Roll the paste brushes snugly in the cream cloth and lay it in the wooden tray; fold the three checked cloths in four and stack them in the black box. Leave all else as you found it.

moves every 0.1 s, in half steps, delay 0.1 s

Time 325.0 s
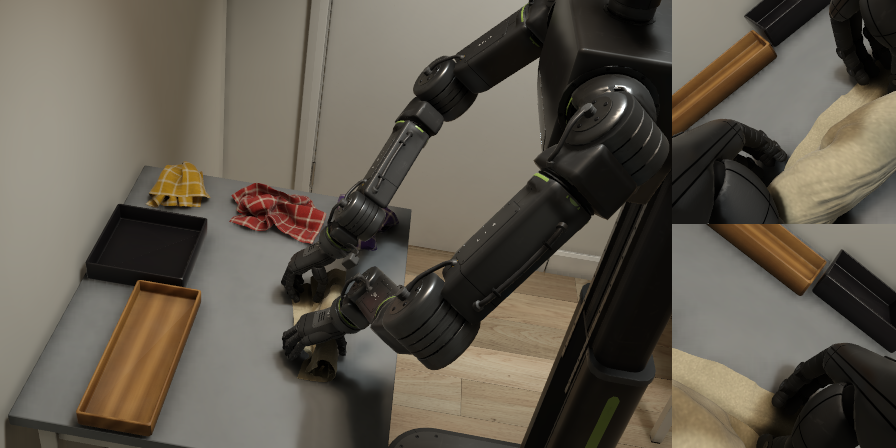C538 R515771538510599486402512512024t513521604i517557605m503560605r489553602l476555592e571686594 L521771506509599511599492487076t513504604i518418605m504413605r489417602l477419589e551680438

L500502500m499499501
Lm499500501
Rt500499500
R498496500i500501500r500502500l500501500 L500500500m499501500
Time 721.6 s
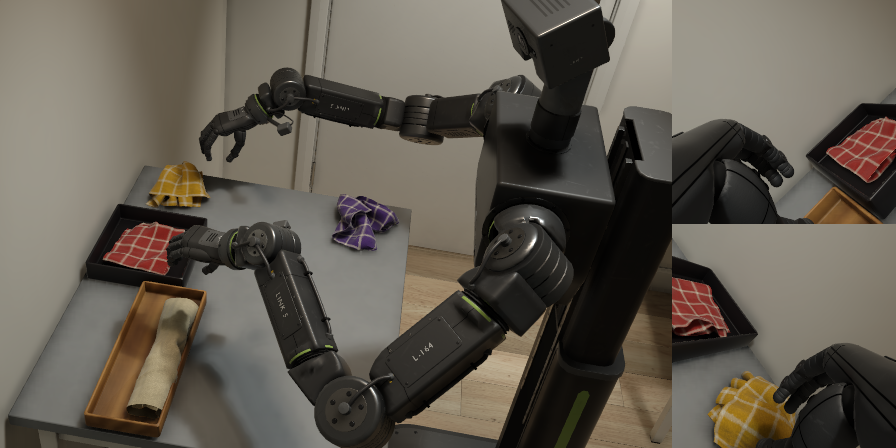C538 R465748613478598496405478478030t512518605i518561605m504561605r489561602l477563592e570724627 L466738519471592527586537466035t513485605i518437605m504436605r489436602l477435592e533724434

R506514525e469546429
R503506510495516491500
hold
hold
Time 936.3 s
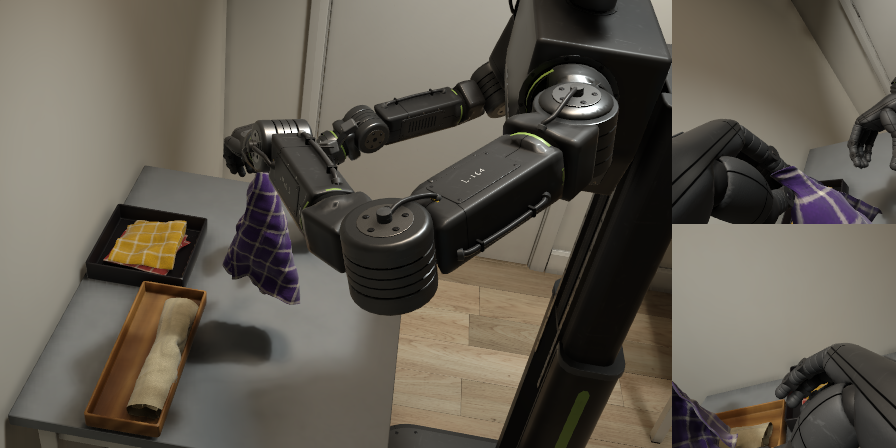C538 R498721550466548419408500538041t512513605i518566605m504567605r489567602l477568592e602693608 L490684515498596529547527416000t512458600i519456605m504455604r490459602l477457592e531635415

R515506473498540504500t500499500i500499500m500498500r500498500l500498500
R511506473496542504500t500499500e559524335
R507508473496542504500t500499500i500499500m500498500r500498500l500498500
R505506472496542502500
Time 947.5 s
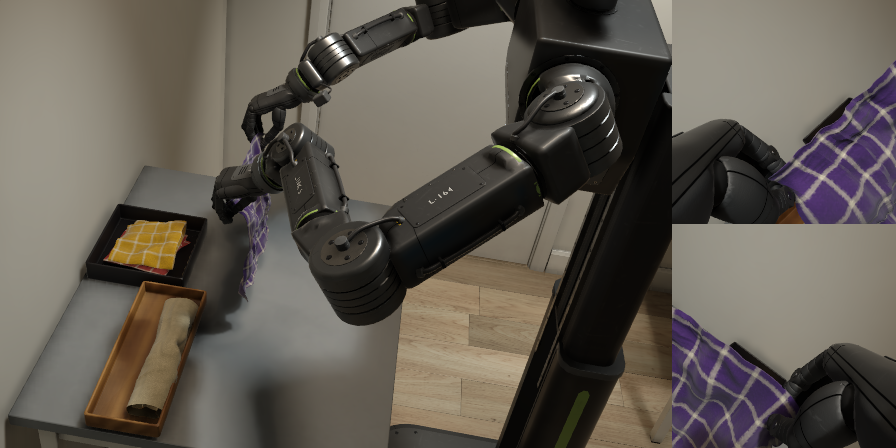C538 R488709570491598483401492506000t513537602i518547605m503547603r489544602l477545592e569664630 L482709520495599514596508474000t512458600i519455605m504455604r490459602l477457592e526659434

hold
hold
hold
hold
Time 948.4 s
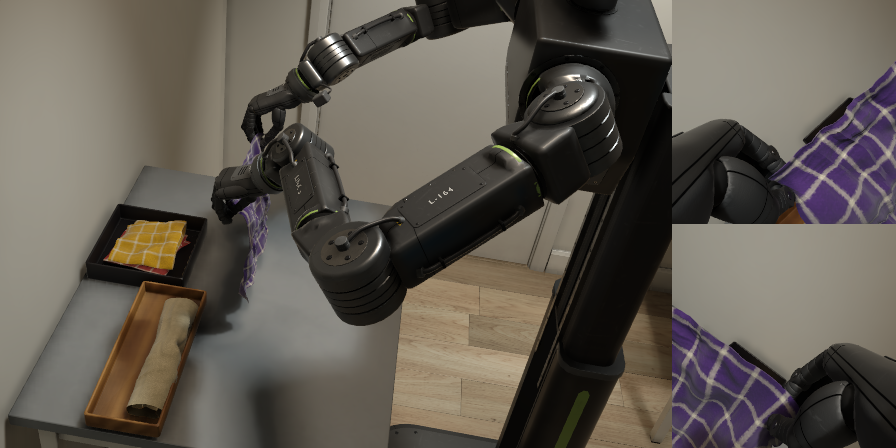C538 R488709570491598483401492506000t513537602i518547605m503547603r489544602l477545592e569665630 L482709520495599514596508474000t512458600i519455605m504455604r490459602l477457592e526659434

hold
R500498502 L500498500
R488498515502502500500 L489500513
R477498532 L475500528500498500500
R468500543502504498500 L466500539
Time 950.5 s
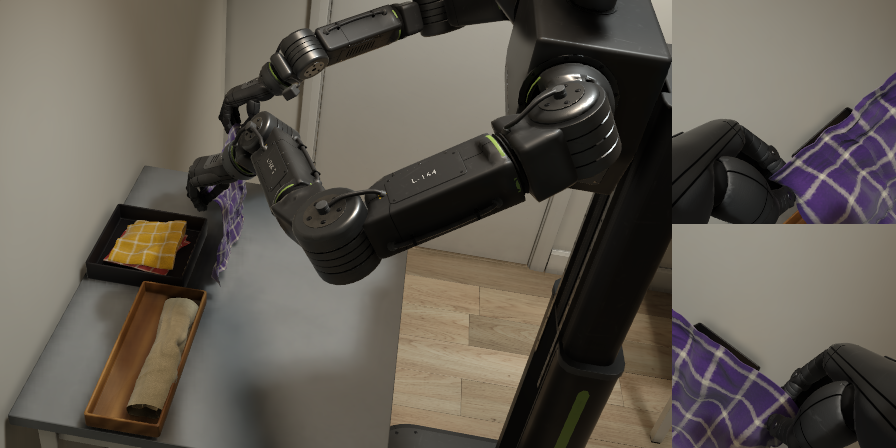C538 R476717587492599487401493510000t513537602i518547605m503547603r489544602l477545592e567664629 L470717536496599513597507477000t512458600i519455605m504455604r490459602l477457592e520663454

R520518496 L522518496
R525516494 L527518495502500502500
R529516495500500502500 L529516495502500502500
R529516495 L529516495
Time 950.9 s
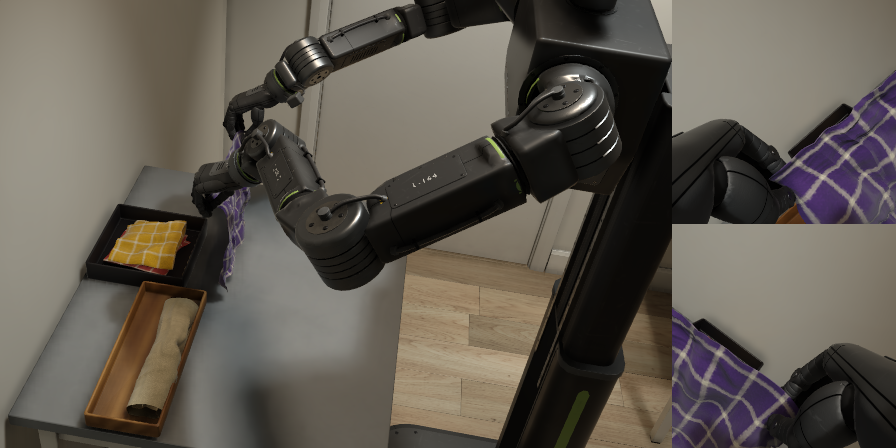C538 R479720586491599487401492510000t513537602i518547605m503547603r489544602l477545592e569664630 L472720536496599513597507477000t512458600i519455605m504455604r490459602l477457592e522665453

R529514495502500504500 L529514495500500504500
R529512493 L529514495
R531512495 L529512495502500504500
R533512495500500504500 L531512493
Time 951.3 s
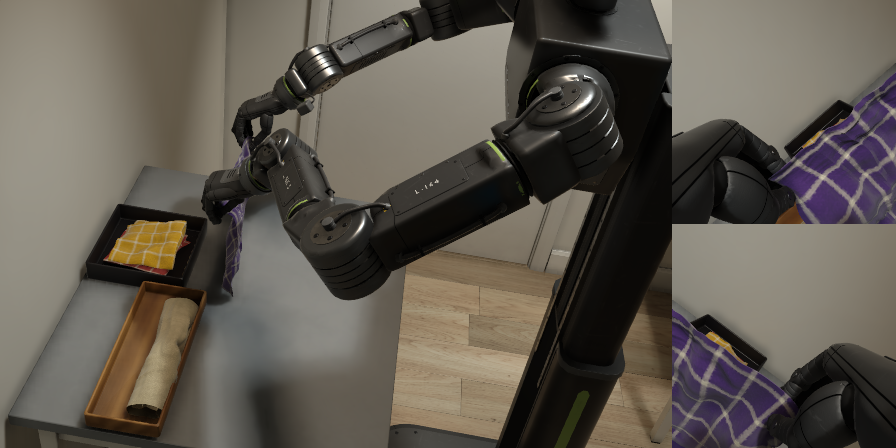C538 R482722586490599487401491510000t513537602i518547605m503547603r489544602l477545592e572665631 L476723535494599514597509477000t512458600i519455605m504455604r490459602l477457592e524667452

R533512495 L533512493502500502500
R533512493500500504500 L533512493
R533514493 L533514493500500504500
R533516493502500504500 L533516495502500504500e511510493
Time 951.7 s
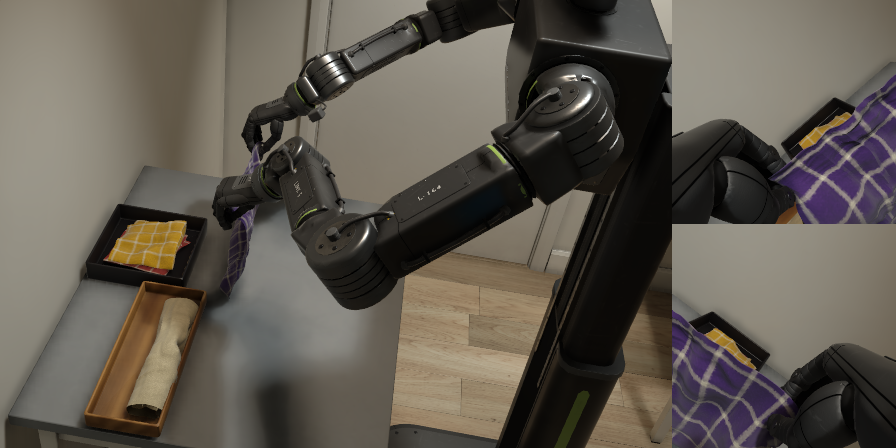C538 R488725585488598487401489510000t513537602i518547605m503547603r489544602l477545592e576666632 L481725535492599514597511477000t512458600i519455605m504455604r490459602l477457592e526670450

R535520493 L533520495
R535524495502500504500 L535524495502500504500
R535526495500500504500 L535526493
R535528493500500504500 L535528493502500504500
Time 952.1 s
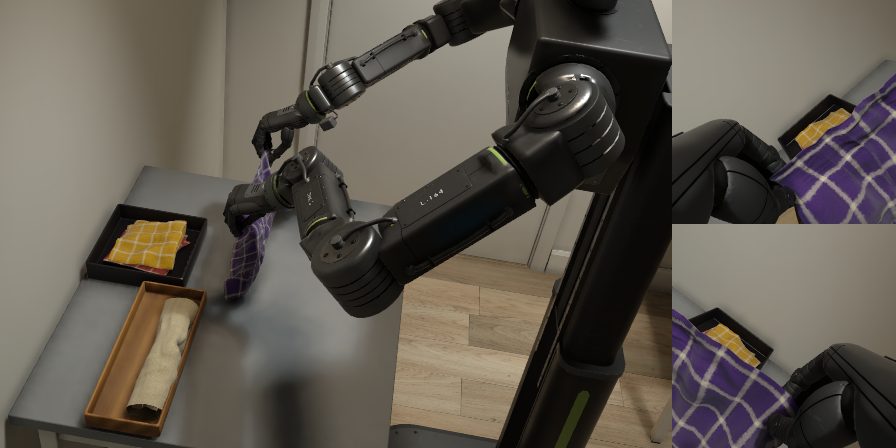C538 R492727585486598488401487510000t513537602i518547605m503547603r489544602l477545592e580668632 L485727534491598515597512477000t512458600i519455605m504455604r490459602l477457592e528672449

R533528493500500504500 L533528493502500504500
R523520494 L524522496
R515512495 L514512497500500502500
hold
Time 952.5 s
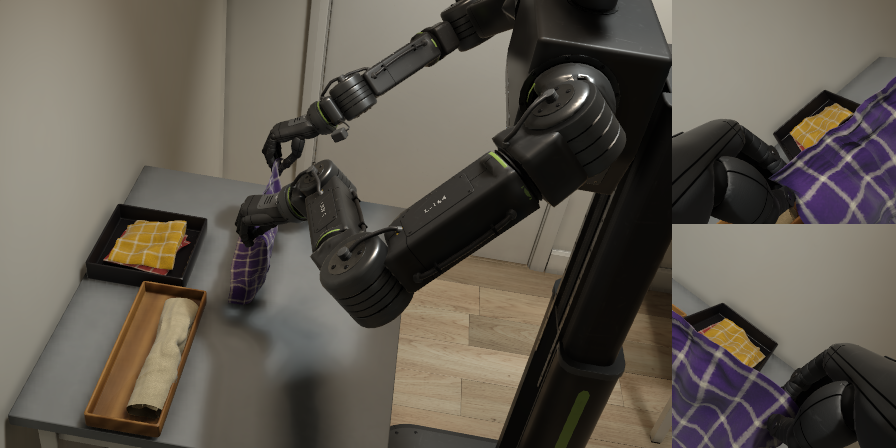C538 R497732584483598488402485510000t513537602i518547605m503547603r489544602l477545592e584670632 L491732533488598515596515477000t512458600i519455605m504455604r490459602l477457592e531675448

hold
hold
L502498498
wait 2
L502498496
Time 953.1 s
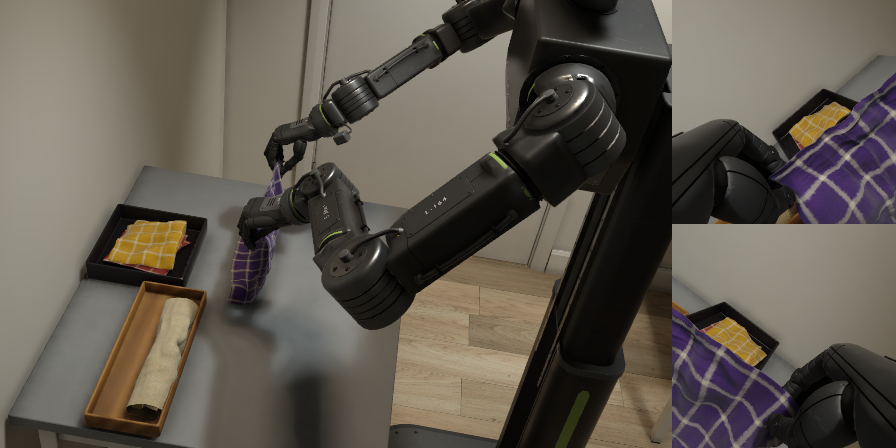C538 R498733584483598487402485510000t513537602i518547605m503547603r489544602l477545592e584670632 L491733533488598515596515477000t512458600i519455605m504455604r490459602l477457592e531676448

L500498496
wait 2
R514514497500500502500 L515514495502500502500
R529530495502500504500 L529528495502500504500
R539542494501500506500 L541542494501500506500
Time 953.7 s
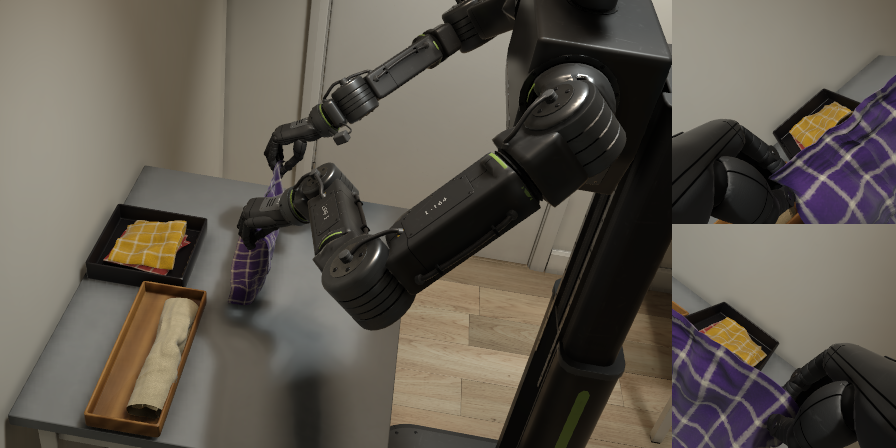C538 R498733584483598488402485510000t513537602i518547605m503547603r489544602l477545592e585670632 L491733533488598515596515477000t512458600i519455605m504455604r490459602l477457592e531676448

R545546492501500506500 L545544492501500506500e524526500
R545544492501500506500 L545546492501500506500e524524500
R545544492501500506500 L545544492501500506500
R545544492501500506500 L543544492501500506500
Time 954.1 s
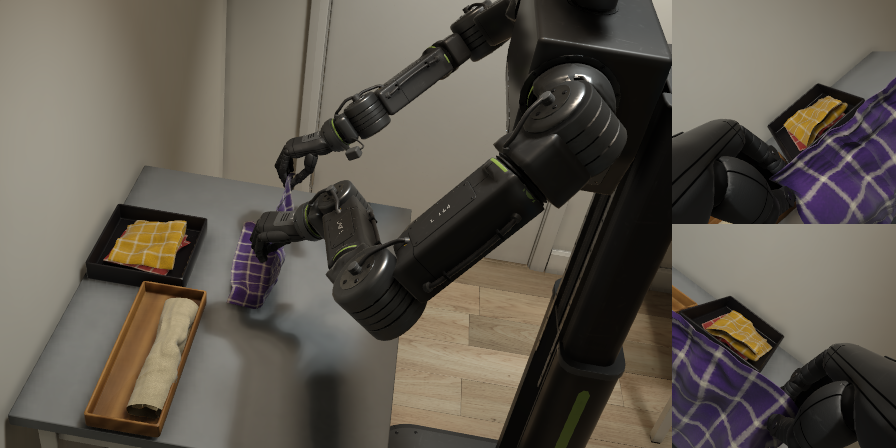C538 R504740583480597488402481509000t513537602i518547605m503547603r489544602l477545592e590674631 L498740532485598516596519477000t512458601i519456605m504455604r490459602l477457592e535680447

R545542492499500506500e531518489 L543544492501500506500
R545542494499500506500 L545542492
R545542494 L545540494502500504500
R543540492502500504500 L545540494502500504500
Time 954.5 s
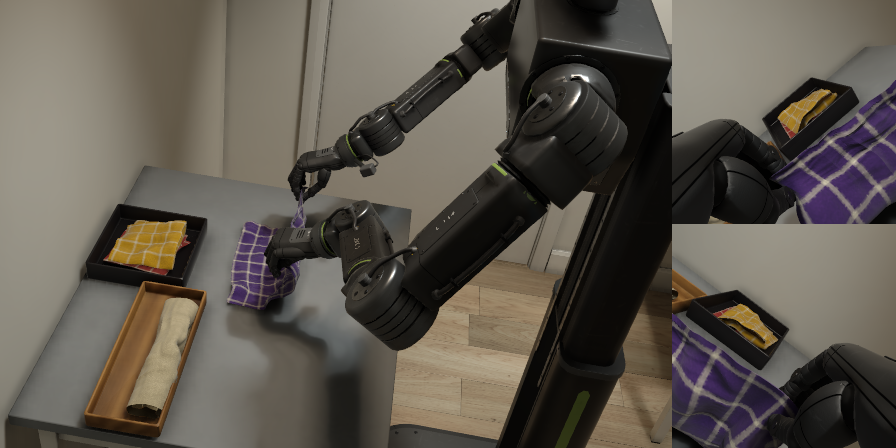C538 R511747582477597488403478509000t513537602i518547605m503547603r489544602l477545592e595677629 L504747531482597516595522477000t512458601i519456605m504455604r490459602l477457592e540684447

R543540492502500504500 L545540492501500506500
R543538492501500506500 L543538492501500506500
R543536492 L543536492501500506500e524516504
R545534494501500506500 L543534492
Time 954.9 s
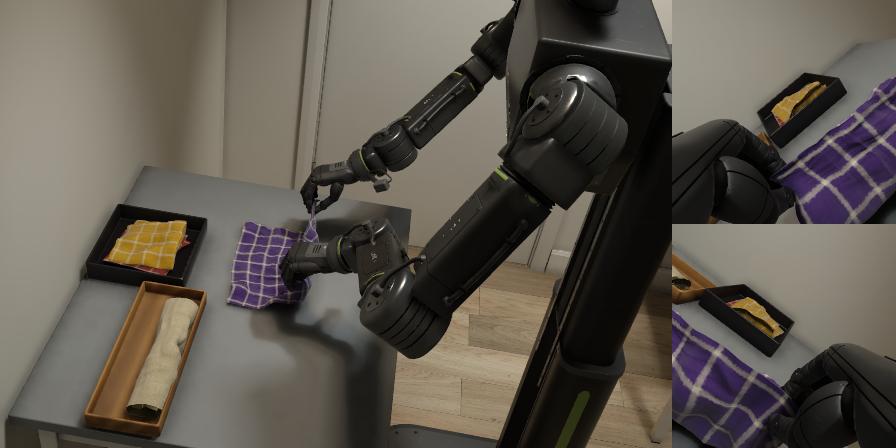C538 R516753581475596489403476509000t513537602i518547605m503547603r489544602l477545592e601680626 L510753531480596517594524477000t512458601i519456605m504455604r490459602l477457592e545688447

R543532494 L543532494502500504500
R543530492500500504500 L543530494502500504500
R543528494500500504500 L541526494
R543526492 L543524492
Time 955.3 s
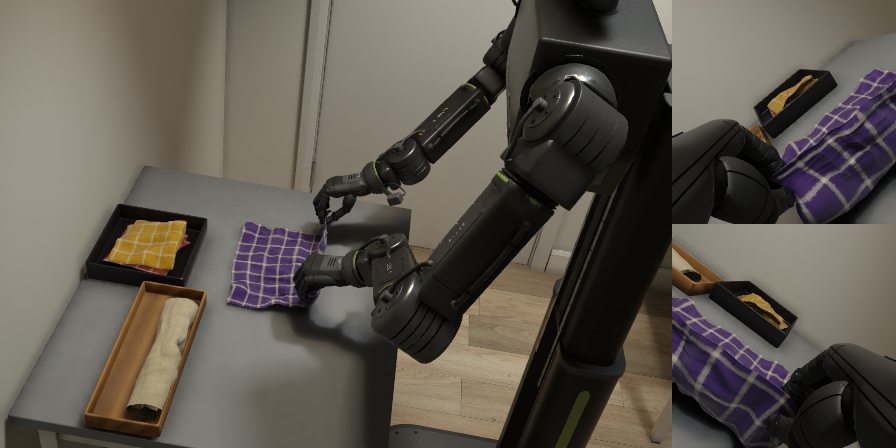C538 R523759581472595489404473509000t513537602i518547605m503547603r489544602l477545592e607682623 L517759530477596518594527478000t512458601i519456605m504455604r490459602l477457592e549690448

R541524492e527506487 L541524492502500502500
R541522494502500502500e523506488 L541524492502500504500
R541520494502500504500e523504488 L541522494
R541520494e525504488 L541520494
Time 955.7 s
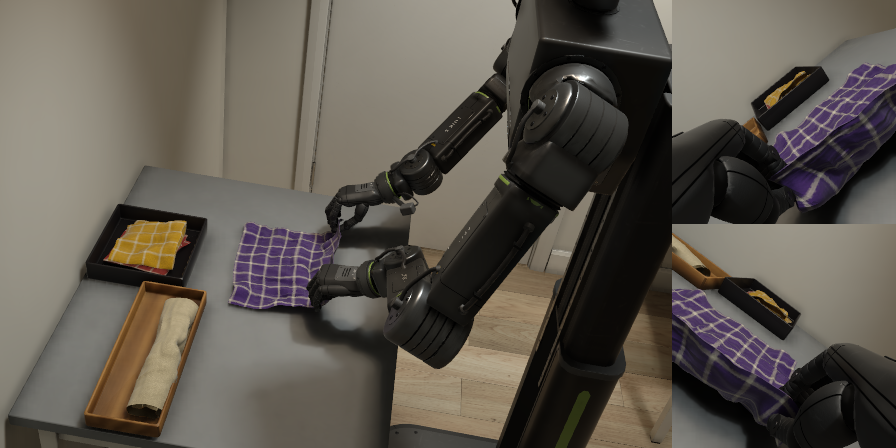C538 R529763580471595489405472509000t513537602i518547605m503547603r489544602l477545592e612684621 L523762529476595518593528478000t512458601i519456605m504455604r490459602l477457592e553692448

R541518494 L541518494500500502500
R541518494500500502500 L541516494500500502500
R539514494 L539514494
R529510495500500502500 L529510495502500502500
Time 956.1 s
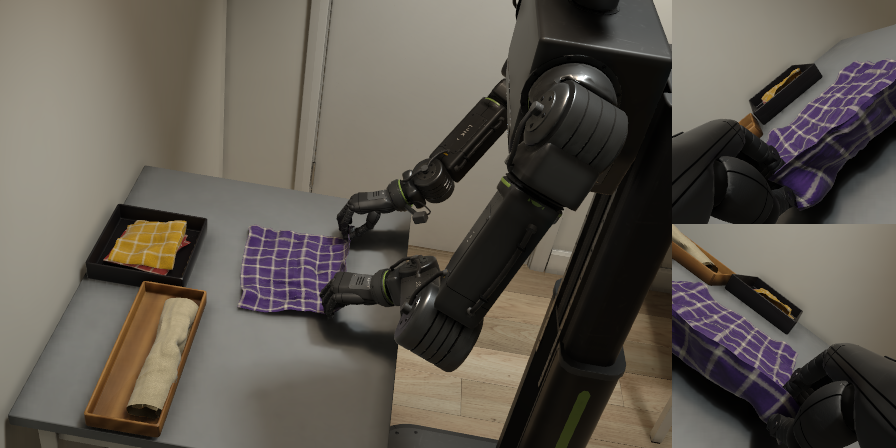C538 R535766579469594489405470509000t513537602i518547605m503547603r489544602l477545592e616684619 L529766528474595519593529478000t512458601i519456605m504455604r490459602l477457592e557694449

hold
hold
hold
hold
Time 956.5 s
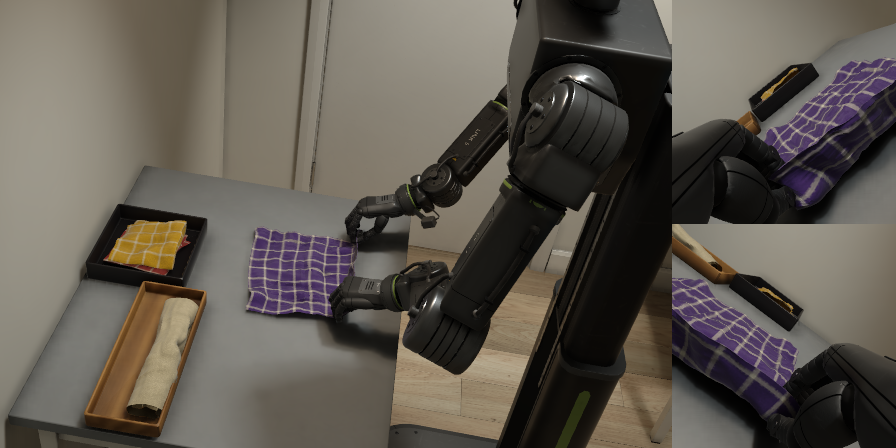C538 R539767578468594489405469509000t513537602i518547605m503547603r489544602l477545592e618684618 L533767528473594519593531478000t512458601i519456605m504455604r490459602l477457592e559695449

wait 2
R502498498t501510496i499491497m500498500 Lt502492497i498508497l500499500
Rt500504499i499495498m500500501r500502500l500502500 L502498498t501500500i498503498m499500500r500497500l499496500
R504498498t500493502i500502500m500504502r500507500l500507500 L504498498t501511503i499495500m499494501r500491500l499492500
R506498499t500490502i500504500m500505501r500507500 L506498499t501515503i500493500m500493501r500490500l499492500
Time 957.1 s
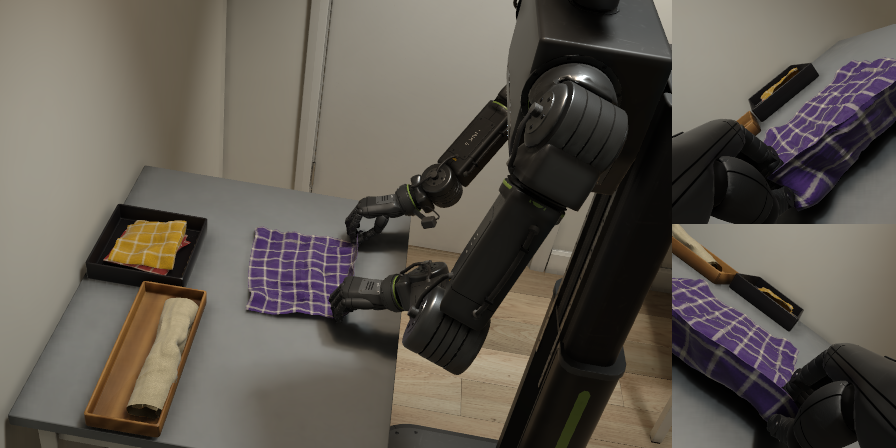C538 R539767578468594489405469509000t513537602i517547605m503547604r489545602l477546592e618684618 L533767528473594519593530478000t511458601i518455605m503455604r490457602l477455592e559695449

R508498497t500487502i500507500m500507501r500509500l500508500 L508498499t502516504i500493501r500492500l500494500
R510498497i500507500l500506500 L510498497t501512502i500493501m500494501r500493500l501494500
R512496497m500504500r500505500l500505500 L512498497m500495500r500495500l500494500
R514496497t500495500i500504500m500504500r500505500l500505500 L514496497t500505500i500495500m500495500r500494500l500493500e498500500
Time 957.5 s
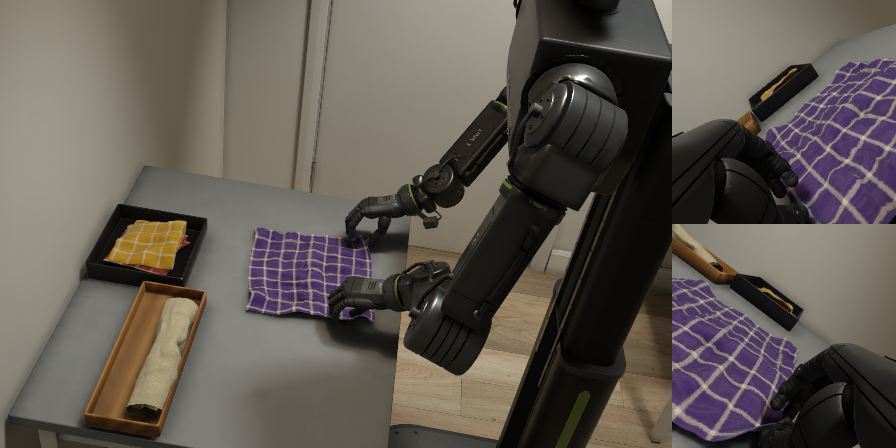C538 R540767578468594489405469509017t513524604i517554605m503554605r489555602l477556592e619684618 L534767527473594519593530478017t513476605i518446606m503446605r490446602l477446592e559695449

R514496497t500495500i500504501m500505500r500505500l500505500 L514496497i500497500r500497500
R516496498i500504500r500504500l500505500 L517496496t500504500i500496500m500496500r500496500l500495500
R520496496t500496500i500504500m500504500r500504500l500504500 L520496496r500497500
R524496496t500497500i500503500m500503500l500503500 L527496495t500504500i500496500m500496500r500496500l500496500
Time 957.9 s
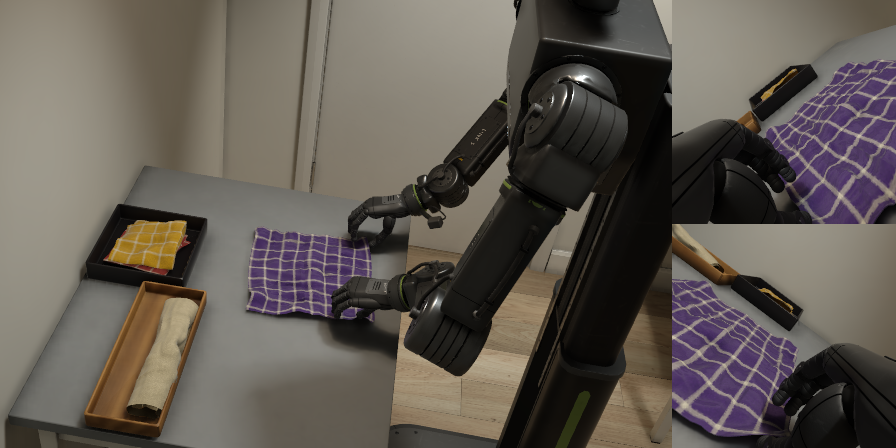C538 R543767578468594489405469509027t513520604i518559605m503559605r489560602l477562592e620683618 L536767527473594519593531478026t513480605i518441606m503441605r489441602l477439592e559695448

R529496495t500495500i500504500m500504500r500504500l500504500 L529496495t500503500m500497500r500497500l500497500e525508492
R529494495 L529494495t500504500i500496500m500496500r500496500l500496500e531508489
R527492495i500503500m500503500 L527492495m500497500e533508489
R527490495r500501500l500501500 L527490495e531506489
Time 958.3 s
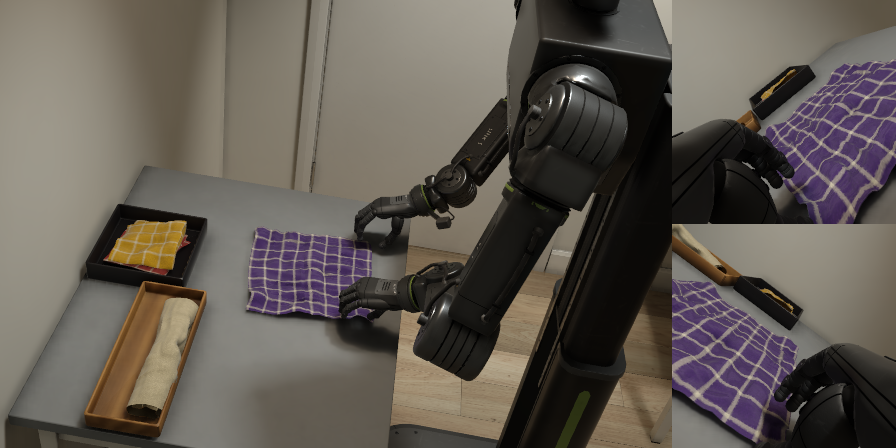C538 R547766578468594489405469509036t513515604i518563605m503564605r489564602l477566592e622682619 L541766527474595519593530478035t513484605i518437606m503437605r489436602l477435592e562696447

R524488496t500499500r500501500l500501500 L524488496t500502500i500499500m500498500r500499500l500498500e529504489
R522484496i500501500 L522484496m500499500r500499500e527504487
R520480496t500499500i500501500m500501500r500501500l500501500 L520480496i500499500m500499500r500499500e525504486
R516476498 L517478496t500501500r500499500e523502486
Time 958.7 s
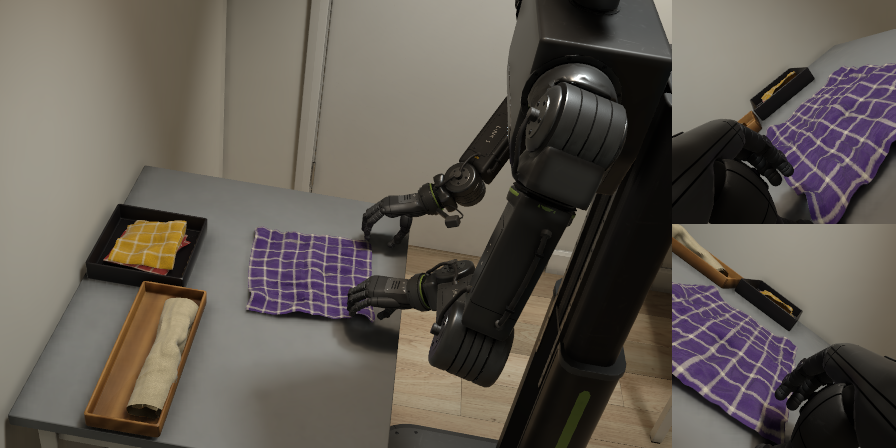C538 R550764577468594489405469509038t513514604i518565605m503565605r489565602l477567592e624680620 L544764526473595519593530478038t513486605i518436606m503435605r489435602l477433592e567697445

R510474497 L510474497e521500486
R506470499500500498500 L504470498498500498500e518498486
R500466498500500496500 L500466500498500496500e520498484
R496462500501500494500 L496462500499500494500e522500482
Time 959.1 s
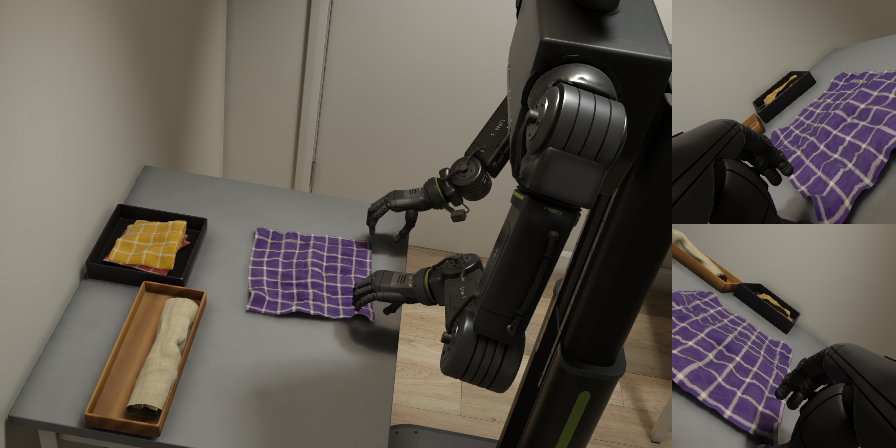C538 R552760577469594489405470509039t512513604i518565605m503566605r489566602l477567592e626678622 L546760526474595519593530478039t513487605i518435606m503435605r489434602l477432592e571697443

R492458499499500494500 L492458499499500494500e526500482
R488452501499500494500 L488454499499500494500e526500482
R484448500499500494500 L482448500e519498486
R478444502501500494500 L478444502498500496500e513496489
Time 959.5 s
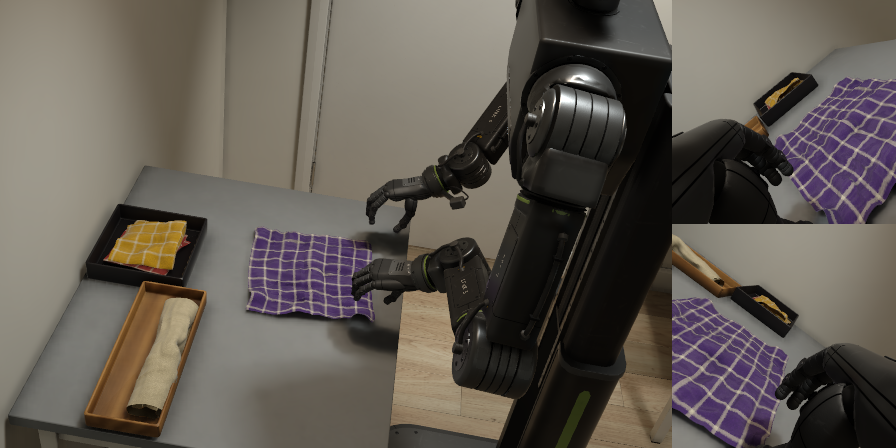C538 R551753577472595489404473509039t512513604i518565605m503566605r489566602l477567592e625674626 L545753526478596518594526477039t513487605i518435606m503435605r489434602l477432592e574697440

R480452500 L480452502498500496500e509498493
R486468501500500496500 L486468501
hold
hold
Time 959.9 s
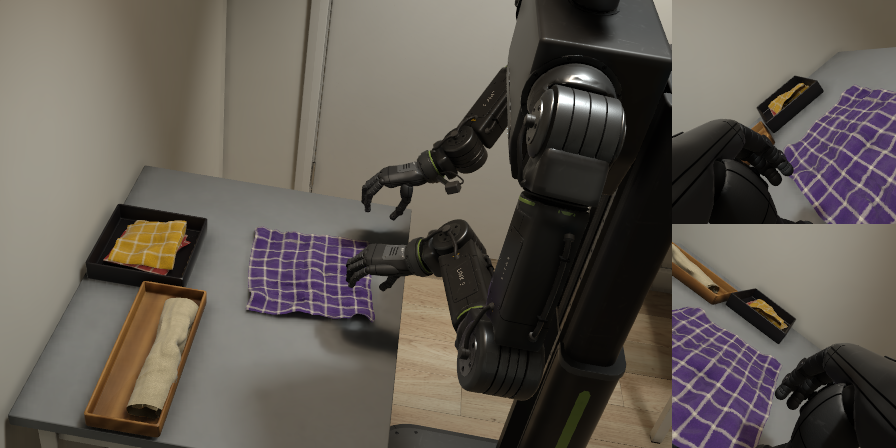C538 R548747577475596489403475509039t512513604i518565605m503566605r489566602l477567592e622671630 L542747527480596517594524477039t513487605i518435606m503435605r489434602l477432592e576696438

hold
R502498498
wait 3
L500500498
hold
hold
R466508501502498496500 L475510510498494496500
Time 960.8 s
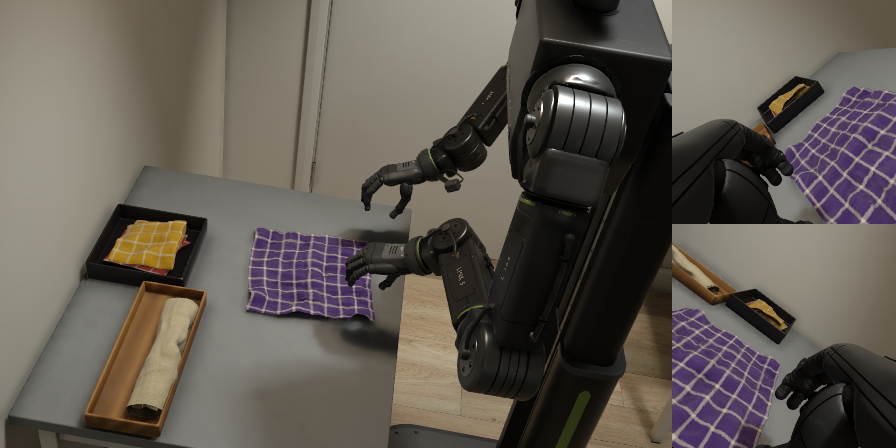C538 R548746577475596489403476509039t512513604i518565605m503566605r489566602l477567592e621670631 L541746526480596517594524477039t513487605i518435606m503435605r489434602l477432592e576696438

R432516501503496490500 L452518519497490492500
R407524501503496486500 L433526527495486487500
R401526500504494484500 L429528531493486485500
R405528501506494484500 L433530527494486483500e464508559
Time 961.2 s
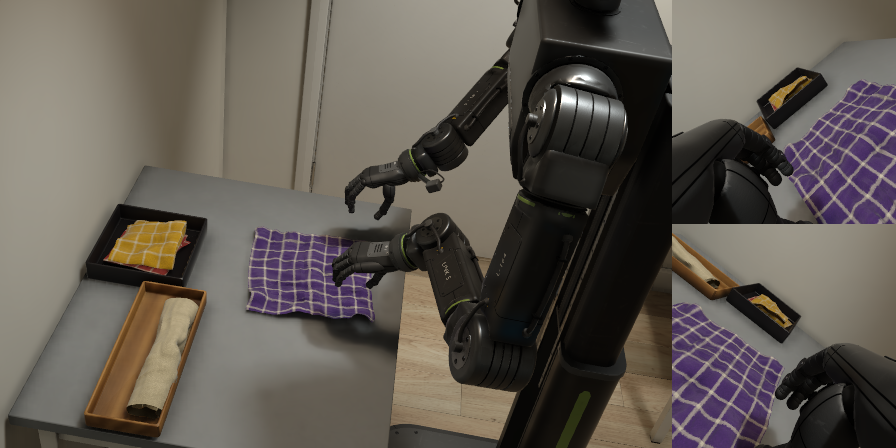C538 R539749578480597490402481507039t512513604i518565605m503566605r489566602l477567592e616674630 L535749529483598514596519482039t513487605i518435606m503435605r489434602l477432592e574698443

R416530500506494484500 L439530524493486485500e464506559
R430530499506494484500 L450532521493486485500
R442532498506494484500 L456532518493486485500
R454534499505496486500 L462534514493488487500
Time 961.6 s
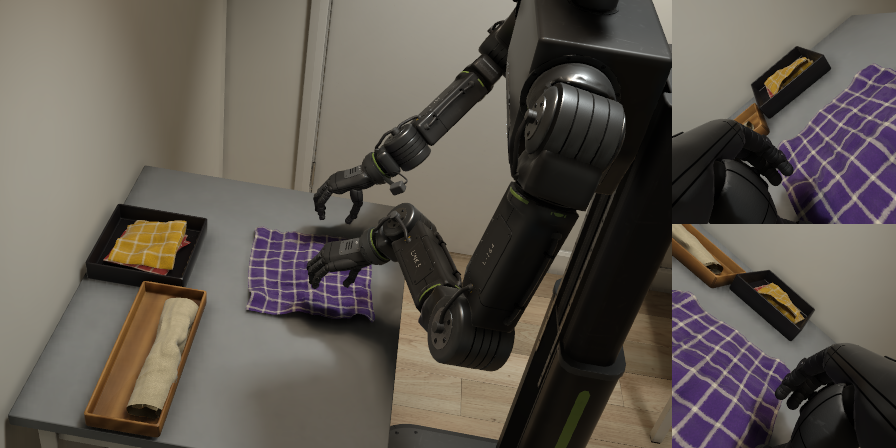C538 R526754578489599492401489504039t512513604i518565605m503566605r489566602l477567592e604679627 L525754533491599509599510489039t513487605i518435606m503435605r489434602l477432592e568699452

R462536500503496490500 L467538511495490491500
R468540499503498494500 L473540509497494494500
R474540499503496494500e464516480 L477542508498496496500
R480540498e468514481 L481540504498496496500
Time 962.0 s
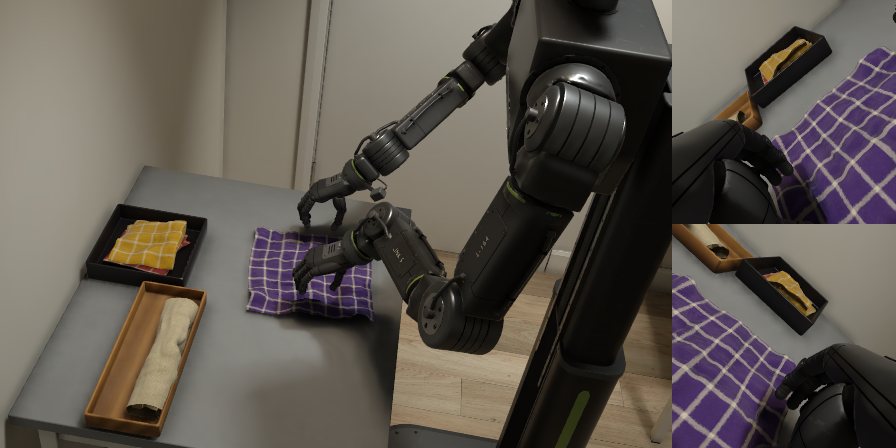C538 R519761578495600494400495502039t512513604i518565605m503566605r489566602l477567592e596682624 L520761535496600506600505494039t513487605i518435606m503435605r489434602l477432592e566699459

R486536499502496496500 L488538503498496496500
R492534497 L492534499
R498530500 L498530500
R502526498500500498500 L500526498
